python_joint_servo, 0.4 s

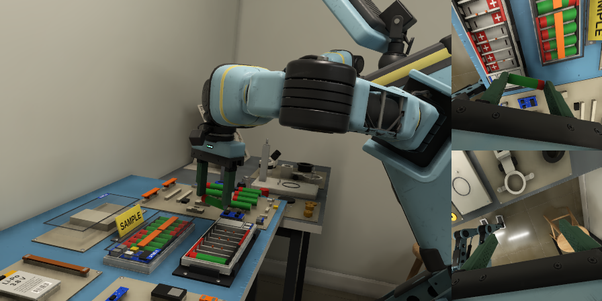R joints 133 -4 75 115 72 99 67, 305 -546 205, 0 0 -100, 0 -100 0, 110. L joints 143 72 -114 120 -85 84 118, 431 356 82, 0 -1 -100, 95 -32 0, 64. Torso joints 351. Base. Camera 80 1151 341, 38 -91 -18, -91 -40 9
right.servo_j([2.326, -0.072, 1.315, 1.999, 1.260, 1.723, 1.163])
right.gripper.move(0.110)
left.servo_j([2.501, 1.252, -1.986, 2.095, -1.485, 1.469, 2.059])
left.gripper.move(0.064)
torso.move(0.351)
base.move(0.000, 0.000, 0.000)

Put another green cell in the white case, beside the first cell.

right.servo_j([2.319, -0.073, 1.320, 2.002, 1.266, 1.718, 1.164])
left.servo_j([2.540, 1.564, -1.979, 2.106, -1.559, 1.588, 2.070])
left.gripper.move(0.059)
torso.move(0.354)
